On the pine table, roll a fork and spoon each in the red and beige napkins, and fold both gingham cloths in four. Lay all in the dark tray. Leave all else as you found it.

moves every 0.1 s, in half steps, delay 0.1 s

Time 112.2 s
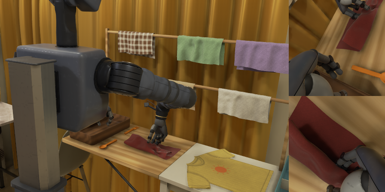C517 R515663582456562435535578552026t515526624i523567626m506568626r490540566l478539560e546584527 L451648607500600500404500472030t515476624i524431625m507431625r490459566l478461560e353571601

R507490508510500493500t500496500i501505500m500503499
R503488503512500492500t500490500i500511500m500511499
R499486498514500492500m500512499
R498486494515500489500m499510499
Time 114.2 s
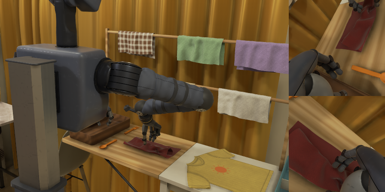C517 R512657577497600496556505583046t515516624i524577625m506578625r490540566l478539560e559581509 L451648607500600500404500472030t515476624i524431625m507431625r490459566l478461560e353571601

R494502493505500496500
hold
R500500500502500499500
R500500500
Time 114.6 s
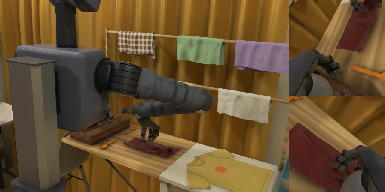C517 R511658576500600500556500583046t515516624i524577625m506578625r490540566l478539560e558582509 L451648607500600500404500472030t515476624i524431625m507431625r490459566l478461560e353571601

hold
R500500500t500504500i500496500m500496500
R504502505500502500500i500498500m500498500l500500499
R507502510500506500500t501510499i499495500m500495499r500500498l501501498
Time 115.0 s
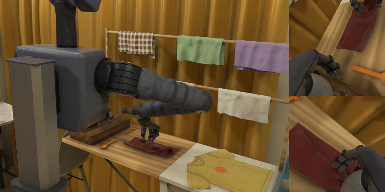C517 R511658576500600501556499583043t515518624i524576625m506576625r490540566l478539560e558582509 L451648607500600500404500472030t515476624i524431625m507431625r490459566l478461560e353571601

R510504518500512500500t500501500i500499500m500499500r501500500l501500500
R513508523500516500500t500508499i500495500m500494499r500500499l501500499
R516510526500518500500t499497500i501500500m501500500r500500501l500500501
R516510524500518500500
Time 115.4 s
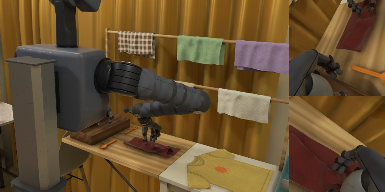C517 R513659580500600501564500577033t515524624i524572625m506572625r490540565l479539559e557584511 L451648607500600500404500472030t515476624i524431625m507431625r490459566l478461560e353571601

R512510519500516500500t500496501i500502500r500500501
R508510514500512500500
R507514508500508500500
R502516506500504500500
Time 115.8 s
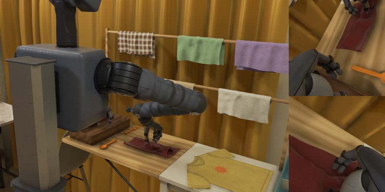C517 R516662584500600500572500569038t515520625i524573625m507573625r490540566l479539559e554586514 L451648607500600500404500472030t515476624i524431625m507431625r490459566l478461560e353571601

R501520502500502500500e494504508
R502522499500502500500
R502520501
R501520502500502500500
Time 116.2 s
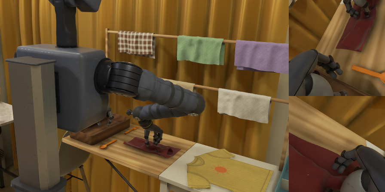C517 R516666585500600500573500568038t515521625i524573625m507573625r490540566l479539560e553588515 L451648607500600500404500472030t515476624i524431625m507431625r490459566l478461560e353571601

R500516500
R500510500
R500504500
hold
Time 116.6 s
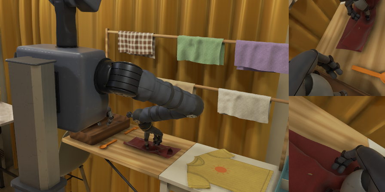C517 R516669585500600500574500567038t515521625i524573625m507573625r490540566l479539560e551590516 L451648607500600500404500472030t515476624i524431625m507431625r490459566l478461560e353571601

hold
Rt500504499i500496500m500496500
Rt500505499i500499500m499499500
Rt501512498i499496499m499496499r500500498l500500498
Rt500502500i500499500m500499500r499500500l501500500
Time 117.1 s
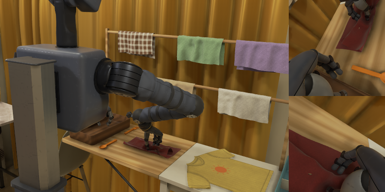C517 R516669585500600500574500567032t515524624i524571625m506571625r490540566l479539559e551590516 L451648607500600500404500472030t515476624i524431625m507431625r490459566l478461560e353571601

Rt501508498i500495499m500495499r500500498l500500499
Rt500498500i500501500m500500501r500500501l500500501
Rt500506499i500497500m500497500r500500499l500500499
Rt499498502i500498501m500498501r500500501l500500501
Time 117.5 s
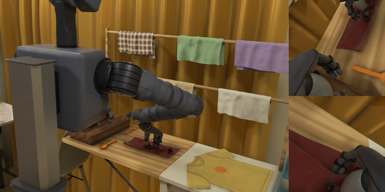C517 R516669585500600500574500567024t516530623i523569625m506568625r490540565l478539559e551590516 L451648607500600500404500472030t515476624i524431625m507431625r490459566l478461560e353571601

Rr500500501
Rt500499501i500499500m500499500
Rt501511497i499495499m500494498r500500498l501500498
Rt501516495i499493498m500492497r500500497
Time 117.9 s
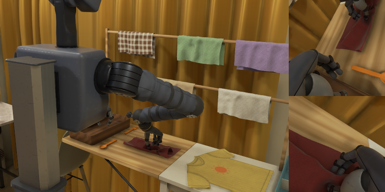C517 R516669585500600500574500567022t515529624i524566625m506566625r490540566l478539560e551590516 L451648607500600500404500472030t515476624i524431625m507431625r490459566l478461560e353571601

Rt501515495i499493498
Rt501513496i499493498m500493498r500500497l501500497
Rr500500497
Rt501510496m499494498
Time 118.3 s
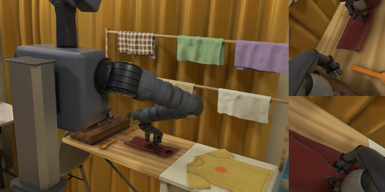C517 R516669585500600500574500567003t515542621i523561624m506559623r490540562l479539556e551590516 L451648607500600500404500472030t515476624i524431625m507431625r490459566l478461560e353571601

Rt502510496i500493498m499494498r500500497l500500498
Ri500492498m499494498l500500498
Rr500501497l500501498
Rt502511497i499492498m500493498l500501498
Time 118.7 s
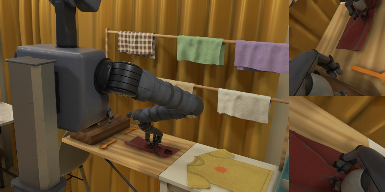C517 R516669585500600500574500567002t515543621i524560624m506558624r490540559l479539554e551590516 L451648607500600500404500472030t515476624i524431625m507431625r490459566l478461560e353571601

Rt502511496m500493497r500501498
Rr500501498l500501499
Rt502513495i498491497m500492497l500501499
Rr500501499
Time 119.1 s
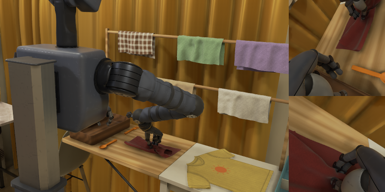C517 R516669585500600500574500567001t515543621i524560625m506558624r490541557l478541552e551590516 L451648607500600500404500472030t515476624i524431625m507431625r490459566l478461560e353571601

Rr499502499l500501499
Rt503513495
Rm499492496
hold
R500498500
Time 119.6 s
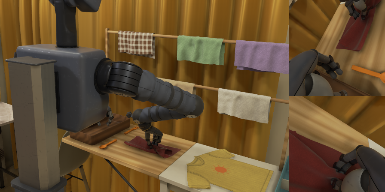C517 R516669585500600500574500567001t514542622i523559624m506557624r490543556l478542551e551590516 L451648607500600500404500472030t515476624i524431625m507431625r490459566l478461560e353571601

R499494498
R499488496500498500500
R497482497498496501500
R497478497499496502500
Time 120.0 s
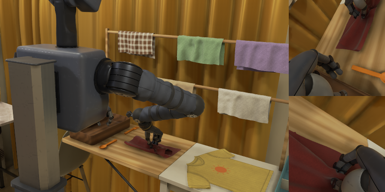C517 R516668585500600500573500568000t514543622i523559624m506557624r490543556l478542551e552589515 L451648607500600500404500472030t515476624i524431625m507431625r490459566l478461560e353571601

R496476495499496502500
R496476493499494502500
R496478493497492503500
R493480492497492503500
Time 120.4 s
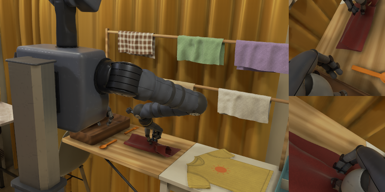C517 R515663583498600499570503571000t514543622i523558624m506557624r490543556l478542551e554586514 L451648607500600500404500472030t515476624i524431625m507431625r490459566l478461560e353571601

R493482490497490503500e509482495
R491482484495488504500e509480495
R488482481495486504500
R485482479495484504500
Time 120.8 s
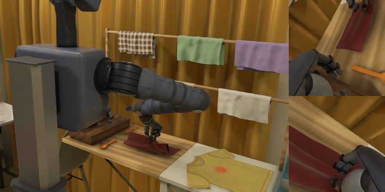C517 R513659580495600495564507577000t514543622i523558624m506557624r490543556l478542551e556583512 L451648607500600500404500472030t515476624i524431625m507431625r490459566l478461560e353571601

R485484477493484504500
R485488477493486504500
R485492479493488504500
R485494479495490504500
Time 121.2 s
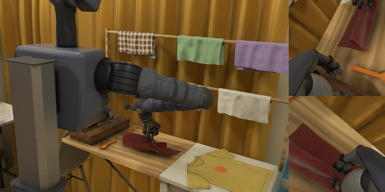C517 R510656575493599490555512583000t514543622i523558624m506557624r490543556l478542551e559580510 L451648607500600500404500472030t515476624i524431625m507431625r490459566l478461560e353571601

R485498479495492504500
R485500477495492504500
R485500477495494504500e503494497
R485498477495496504500
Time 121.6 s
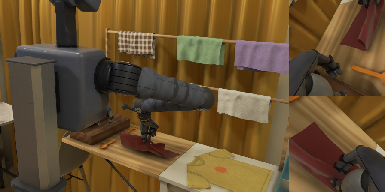C517 R507655570491599485549517586000t514543622i523558624m506557624r490543556l478542551e560580508 L451648607500600500404500472030t515476624i524431625m507431625r490459566l478461560e353571601

R485498479494496502500
R489500485496496501500
R493500490
R496500493
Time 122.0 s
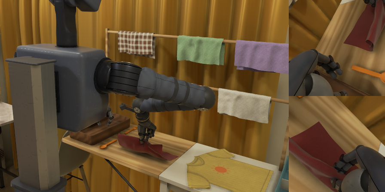C517 R504655567490598482546520586000t514543622i523558624m506557624r490543556l478542551e560579507 L451648607500600500404500472030t515476624i524431625m507431625r490459566l478461560e353571601

hold
hold
hold
hold
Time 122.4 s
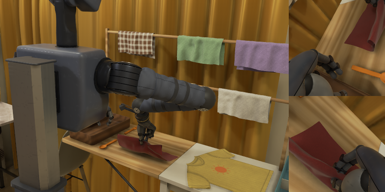C517 R503655566490598482546520586000t514543622i523558624m506557624r490543556l478542551e560579507 L451648607500600500404500472030t515476624i524431625m507431625r490459566l478461560e353571601

hold
hold
R501500504496500501500
R504502505493500504500
R505506509491502505500
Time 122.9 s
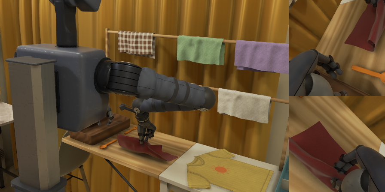C517 R504655566490598481546521586000t514543622i523558624m506557624r490543556l478542551e560579508 L451648607500600500404500472030t515476624i524431625m507431625r490459566l478461560e353571601

R505508511487504506500
R506508513486506508500
R506508513488504508500
R505508511491504505500
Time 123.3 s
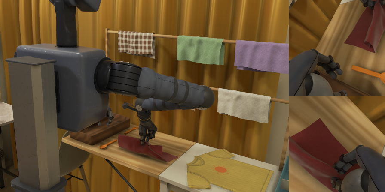C517 R505657568484595473547531582000t514544622i523558624m506557624r490543556l478542551e559579510 L451648607500600500404500472030t515476624i524431625m507431625r490459566l478461560e353571601

R504510507493504504500
R501512504
R501514504
R501518504e496502507
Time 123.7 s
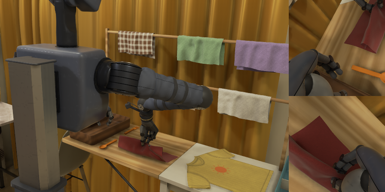C517 R505659570480593468548538580000t514544621i523558624m506557624r490543556l478542551e558580511 L451648607500600500404500472030t515476624i524431625m507431625r490459566l478461560e353571601

R501520502500502500500
R501520502
R501520502
R501518502
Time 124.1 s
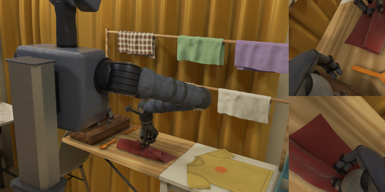C517 R505664570480593468548538579000t514544621i523558624m506557624r490543556l478542551e557581512 L451648607500600500404500472030t515476624i524431625m507431625r490459566l478461560e353571601

R500516500
R500514500
R500508500500502500500
hold
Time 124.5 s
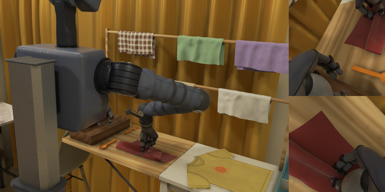C517 R505668571480593468548538579000t514544621i523558624m506557624r490543556l478542551e556583513 L451648607500600500404500472030t515476624i524431625m507431625r490459566l478461560e353571601

hold
R498500501501500498500t501485503i501506501m501507501r500498508l501498506
R498500501503500497500t501473503i501517501m501518501
R499500498507500496500t501469502i502520501m501521501
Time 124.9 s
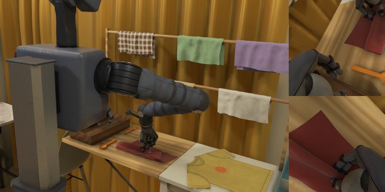C517 R505668571480593469549537579000t515543622i523558624m506557624r490542557l478541552e556583513 L451648607500600500404500472030t515476624i524431625m507431625r490459566l478461560e353571601

R499500496509500495500t500484501i501511501m500512501
R499500496509500495500t500498500i500502500m500501500r500500502l500500502
R499502496510500493500t499505500r500500502
R499502496512500492500i500499500
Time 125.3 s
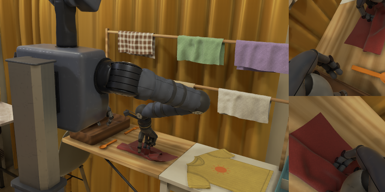C517 R505668571483595475550530581043t515517624i524574625m507575625r490541564l479540557e556584511 L451648607500600500404500472030t515476624i524431625m507431625r490459566l478461560e353571601

R499500496512500492500i500499500r500500501l500500501
R499500496512500492500t500502500l501499501
R497500497512500492500t501507499i500498500m499497499l501499500
R497500497510500493500t500501500i500499500m500499500l501499501
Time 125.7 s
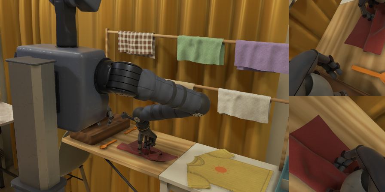C517 R505668570490598484552520583037t515521624i524573625m507573625r490541565l478540559e556586510 L451648607500600500404500472030t515476624i524431625m507431625r490459566l478461560e353571601

R498500499509500495500t500499500e500500500
R498500499507500496500i500501500
R499500498505500496500m500501500
R499500498
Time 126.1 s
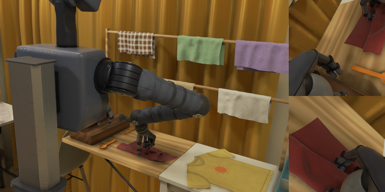C517 R505668570494599491553511584034t515522624i524572625m507572625r490541566l479539560e556587510 L451648607500600500404500472030t515476624i524431625m507431625r490459566l478461560e353571601

hold
hold
R500494500 Lt500503500i500497500m500497500
R500490500502500499500 L501500498500498500500
R502484499504500499500 L505500494500496500500
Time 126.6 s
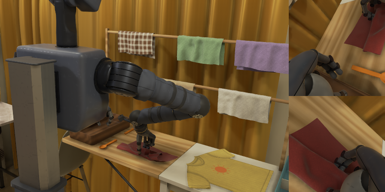C517 R505668570495599492553510584036t515522624i524572625m507573625r490541566l479539560e556587509 L451648607500600500404500472031t515476624i524430625m507430625r490459566l478461560e353571601

R499476498503500497500 L508500491500496500500
R499474496505500496500 L509500489500494500500
R499474496505500496500 L509500489500492500500
R501478498503500497500 L509500489500492500500
